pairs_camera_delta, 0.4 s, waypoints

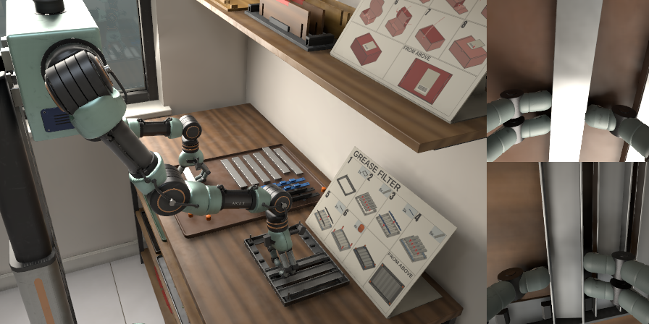R 113 317 1316, 11 92 38, 41 30 -86, 26, tips 0 -23 130, 12 20 131, -12 20 130. L -189 80 1680, -2 84 53, -92 20 -35, 25, tips 0 22 130, 12 -20 130, -12 -21 130. Base. Camera 974, 2 -85 -53

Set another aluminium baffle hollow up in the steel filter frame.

R: position x=+0 y=+0 z=+0 grip=+7 thumb thumb_x=+0 thumb_y=-3 thumb_z=+0 index index_x=+0 index_y=+3 index_z=+0 middle middle_x=+0 middle_y=+3 middle_z=+0 | L: position x=-1 y=+2 z=+1 rotation rx=-0.1 ry=-0.1 rz=+0.1 grip=-16 thumb thumb_x=+0 thumb_y=-5 thumb_z=-3 index index_x=+0 index_y=+4 index_z=-2 middle middle_x=+0 middle_y=+5 middle_z=-2 | base forward=+0 left=+0 turn_left=+0.0
